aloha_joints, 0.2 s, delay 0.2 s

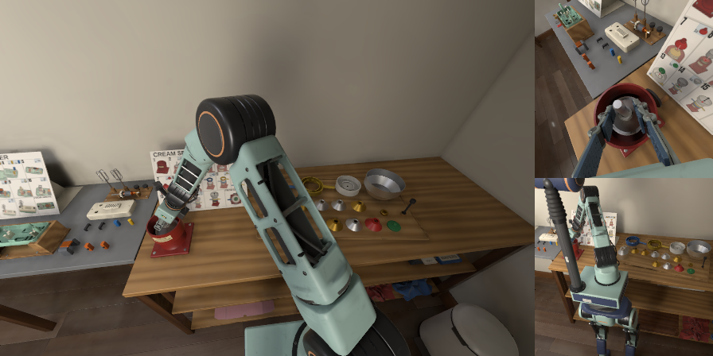R joints -30 45 13 99 62 10 89, 485 478 136, 22 55 -81, 93 -38 -1, 40. Torso joints 418. Base. Camera 3 126 761, 74 -8 -67, -11 -99 0
[-0.516, 0.791, 0.231, 1.735, 1.084, 0.175, 1.561, 0.29, 0.418, 0.000, 0.000, 0.000]

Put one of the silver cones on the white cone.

[-0.623, 0.685, 0.082, 1.742, 1.019, 0.290, 1.704, 0.29, 0.418, 0.000, 0.000, 0.000]
